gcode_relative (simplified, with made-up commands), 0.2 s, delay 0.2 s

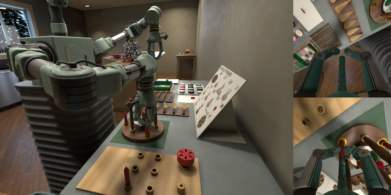R 465 -109 85, 0 0 -100, -50 87 0, 8, tips 0 -12 145, 11 6 145, -10 6 146. L 422 297 322, 0 0 -100, -1 -100 0, 14, tips 0 15 147, 13 -8 147, -13 -8 147. Base. Camera 614 -660 401, -24 91 -33, 97 24 -4

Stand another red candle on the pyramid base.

T1 G91 G1 X0.0 Y-0.1 Z-0.5 A0.0 B0.0 C0.0 S0.0
